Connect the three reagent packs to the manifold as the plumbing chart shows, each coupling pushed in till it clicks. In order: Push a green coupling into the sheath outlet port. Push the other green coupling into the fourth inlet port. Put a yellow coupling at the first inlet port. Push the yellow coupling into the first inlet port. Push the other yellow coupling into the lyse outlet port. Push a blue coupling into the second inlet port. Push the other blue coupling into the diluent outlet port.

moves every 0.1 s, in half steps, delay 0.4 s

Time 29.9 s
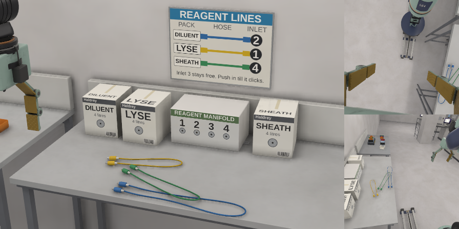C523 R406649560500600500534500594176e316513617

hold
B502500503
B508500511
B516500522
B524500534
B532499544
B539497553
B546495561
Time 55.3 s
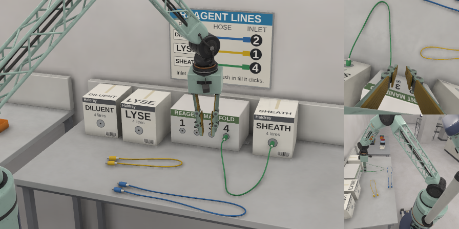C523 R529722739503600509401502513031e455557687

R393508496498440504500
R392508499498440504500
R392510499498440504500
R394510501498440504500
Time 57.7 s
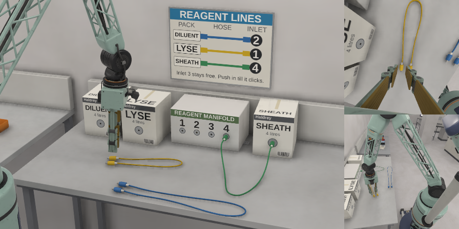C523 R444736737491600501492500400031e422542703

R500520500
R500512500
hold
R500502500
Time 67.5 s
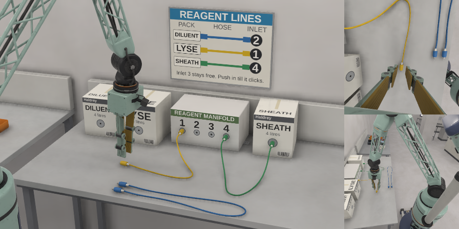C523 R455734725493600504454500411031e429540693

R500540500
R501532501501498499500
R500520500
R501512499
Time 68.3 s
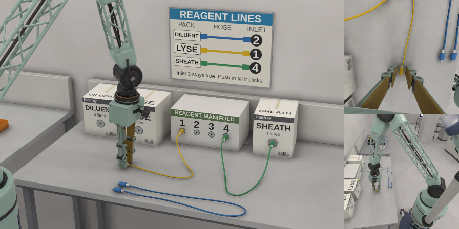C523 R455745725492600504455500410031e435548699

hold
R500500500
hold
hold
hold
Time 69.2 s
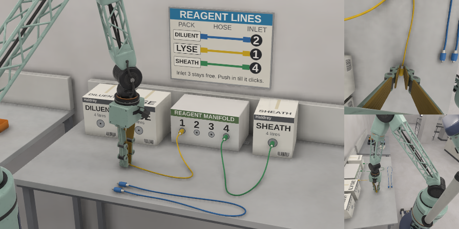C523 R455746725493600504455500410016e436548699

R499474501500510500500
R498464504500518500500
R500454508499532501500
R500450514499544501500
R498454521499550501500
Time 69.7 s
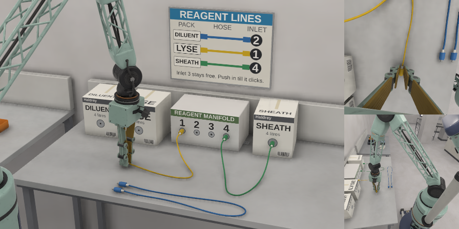C523 R455744725493600504454500411015e435547698

R498462530500554500500
R500472538500556500500
R501480545500556500500
R503490550500556500500
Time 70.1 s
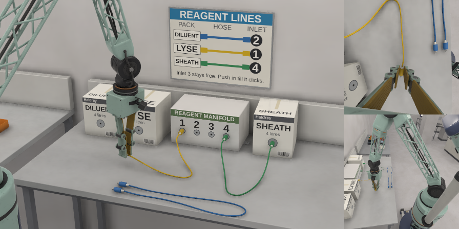C523 R455735727494600505435500424015e429541694

R504498551500556500500
R505506553501556499500
R508510553503556500500
R511512553503556500500
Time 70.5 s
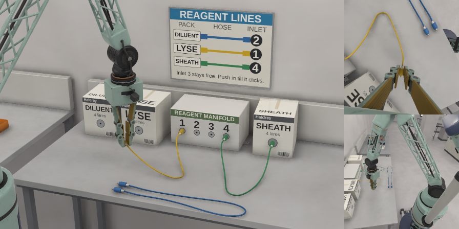C523 R455728736497600507408500462015e421537695

R514512550501552499500
R514512547501544499500
R513512543503534497500
R513510537503522497500
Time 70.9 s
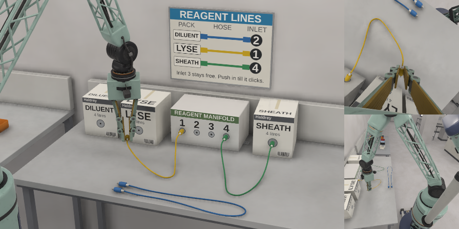C523 R456729747500600507400500503015e420541702

R510506529501510499500
R508502520503504500500
R502502511
R501500504
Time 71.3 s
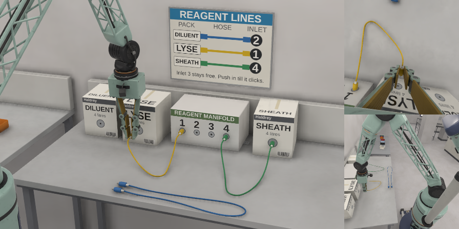C523 R459732756502600506405500531015e421544707

hold
hold
hold
R501500504
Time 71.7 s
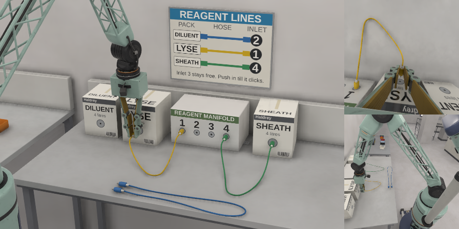C523 R460733761502600507407500536015e421546709

R503500509
R505500514
R507500516
R507500516
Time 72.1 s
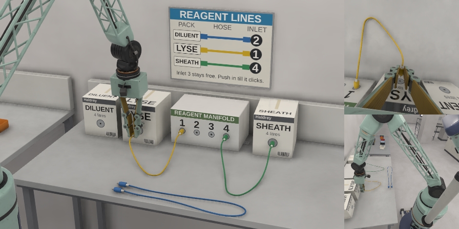C523 R461733761503600508407500536015e421546709

R505500514
R507500516
R506500519501500499500
R506500519
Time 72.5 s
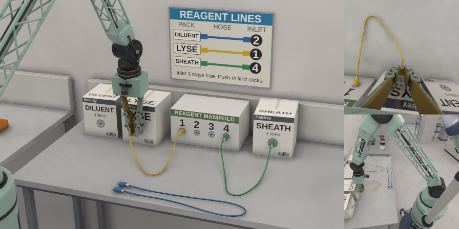C523 R462733764502600507407500536015e421547710

R508500517
hold
hold
R503500503
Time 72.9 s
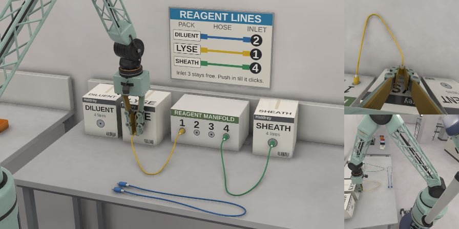C523 R462733766502600506407500536015e422548712

R499500499
hold
R499500499
hold
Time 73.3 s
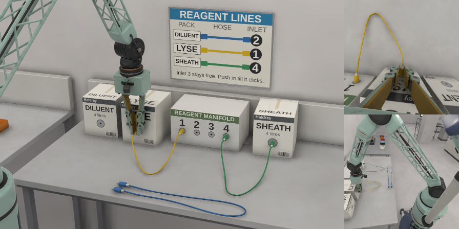C523 R463733767502600506407500536015e422549712

hold
R499500496500500500515
hold
R499500499497500500500
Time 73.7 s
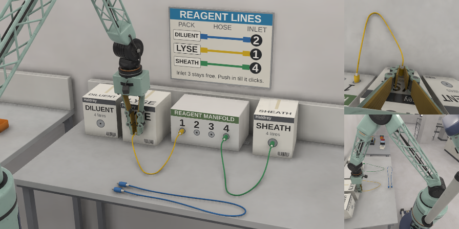C523 R463733767503600507407500536015e422548711

R499498499
hold
hold
R500498500
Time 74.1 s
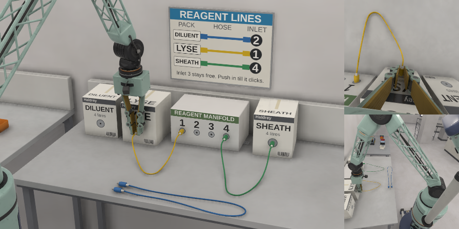C523 R463733767503600508407500536017e422548711

R500492500
R497480491
R494470479
R490462460500494500500
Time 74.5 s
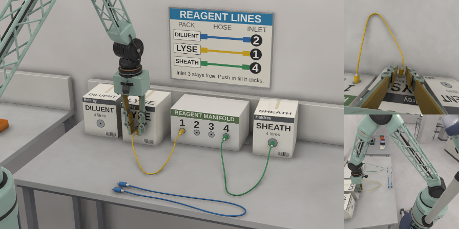C523 R463733767503600507407500536031e421548711

R488462443500484500500
R487468427499474501500
R487480416499464501500
R490490411499454501500
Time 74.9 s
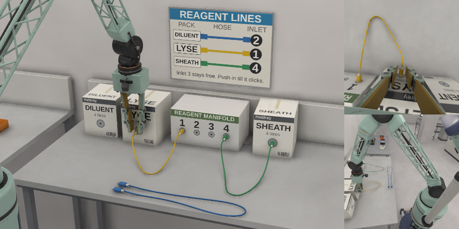C523 R462729764503600507407500536031e420545708

R490496411499446501500
R493502411497444503500
R496504411496444501500
R497506412496444501500
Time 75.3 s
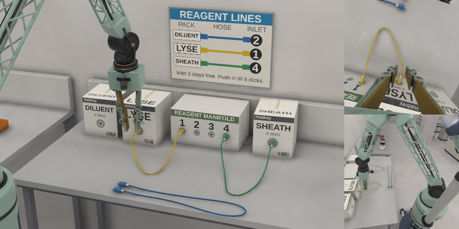C523 R459722750502600508402501518031e417536697

R497508412496444501500
R497512412497444500500
R497514412497444500500
R497516412496444501500
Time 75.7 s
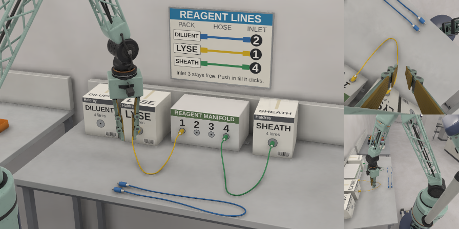C523 R458722728499600509404501472031e421531684

R499520414496444501500
R499526416496448501500
R501528425497452500500
R499530438497460500500
